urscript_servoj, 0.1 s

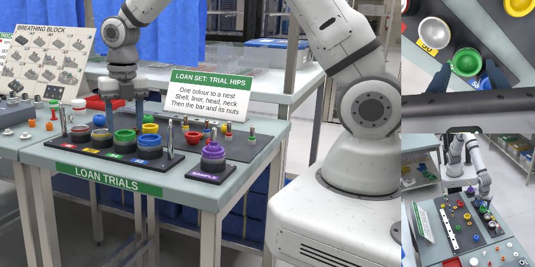R joints -15 31 101 0 48 45, 582 138 69, 0 0 -100, -51 -86 0, 59. Torso joints 421. Camera -105 752 359, 57 -76 -32, -80 -60 2
servoj([-0.2594, 0.5374, 1.7635, -0.0029, 0.8368, 0.7936])
rq_move(119)
set_torso([0.421])

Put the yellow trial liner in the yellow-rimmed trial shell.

servoj([-0.1975, 0.5244, 1.7437, -0.0017, 0.8707, 0.7310])
